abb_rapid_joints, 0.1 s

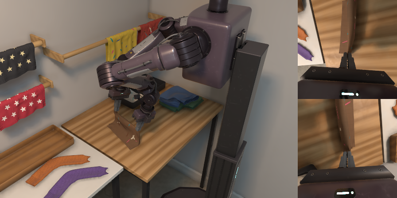R joints 74 -2 -126 50 -39 12 -7, 542 29 903, 5 23 -97, 35 91 23, 2. L joints 65 23 -119 102 -61 -48 146, 342 107 902, 27 13 -95, -36 -91 -23, 2. Torso joints 943. Base. Camera -278 1060 1822, 43 -72 -54, -85 -52 3
T_ROB_R: MoveAbsJ [73.8,-1.7,-125.5,49.7,-39.4,11.8,-7.4], vmax, fine, tool0;
T_ROB_R: g_MoveTo 2.1;
T_ROB_L: MoveAbsJ [64.9,23.1,-118.6,102.3,-60.9,-47.7,146.3], vmax, fine, tool0;
T_ROB_L: g_MoveTo 2.0;
Set_torso [943.4];
Set_base [0.0,0.0,0.0];

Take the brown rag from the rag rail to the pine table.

T_ROB_R: MoveAbsJ [71.7,1.2,-126.2,50.9,-36.4,10.5,-9.0], vmax, fine, tool0;
T_ROB_R: g_MoveTo 5.0;
T_ROB_L: MoveAbsJ [61.0,18.0,-118.6,96.7,-60.7,-49.6,147.0], vmax, fine, tool0;
T_ROB_L: g_MoveTo 0.0;
Set_base [-0.1,0.0,0.0];
